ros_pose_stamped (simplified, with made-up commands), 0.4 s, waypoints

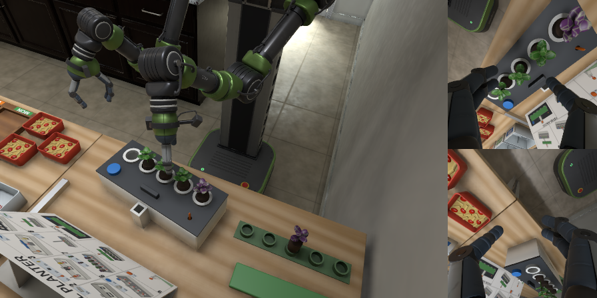R 561 -324 150, 8 12 -99, -84 54 0, 60, tips 0 -39 145, 12 38 146, -12 38 146. L 693 30 201, -3 -3 -100, 87 49 -4, 75, tips 0 47 146, 12 -45 147, -12 -45 147. Base. Camera 1100 322 788, -62 -22 -75, -39 92 6
right_pose: {position: {x: 0.5609, y: -0.3241, z: 0.1504}, orientation: {x: -0.476, y: 0.876, z: 0.036, w: 0.063}}
right_gripper: {position: 0.0599}
right_thumb: {thumb_x: 0.0000, thumb_y: -0.0392, thumb_z: 0.1453}
right_index: {index_x: 0.0115, index_y: 0.0377, index_z: 0.1464}
right_middle: {middle_x: -0.0115, middle_y: 0.0377, middle_z: 0.1464}
left_pose: {position: {x: 0.6929, y: 0.0295, z: 0.2005}, orientation: {x: -0.505, y: -0.863, z: 0.020, w: 0.007}}
left_gripper: {position: 0.0751}
left_thumb: {thumb_x: 0.0000, thumb_y: 0.0468, thumb_z: 0.1455}
left_index: {index_x: 0.0115, index_y: -0.0454, index_z: 0.1469}
left_middle: {middle_x: -0.0115, middle_y: -0.0455, middle_z: 0.1468}
base: {forward: 0.0000, left: 0.0000, turn_left: 0.000}

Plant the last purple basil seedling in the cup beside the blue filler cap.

right_pose: {position: {x: 0.5608, y: -0.3245, z: 0.1504}, orientation: {x: -0.476, y: 0.877, z: 0.036, w: 0.063}}
right_gripper: {position: 0.0601}
right_thumb: {thumb_x: 0.0000, thumb_y: -0.0391, thumb_z: 0.1454}
right_index: {index_x: 0.0115, index_y: 0.0380, index_z: 0.1464}
right_middle: {middle_x: -0.0115, middle_y: 0.0388, middle_z: 0.1464}
left_pose: {position: {x: 0.6986, y: 0.1534, z: 0.2039}, orientation: {x: -0.466, y: -0.885, z: 0.013, w: 0.005}}
left_gripper: {position: 0.0763}
left_thumb: {thumb_x: 0.0000, thumb_y: 0.0471, thumb_z: 0.1455}
left_index: {index_x: 0.0115, index_y: -0.0458, index_z: 0.1469}
left_middle: {middle_x: -0.0115, middle_y: -0.0459, middle_z: 0.1468}
